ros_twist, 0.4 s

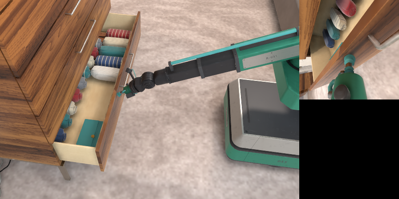R 895 122 146, 82 12 -56, -30 -74 -60, 40. Camera 611 1015 1223, 8 -63 -77, -99 -14 1

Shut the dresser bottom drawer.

twist: {linear: {x: 0.221, y: -0.001, z: 0.001}, angular: {x: -0.02, y: -0.06, z: -0.02}}
gripper: {position: 0.040}
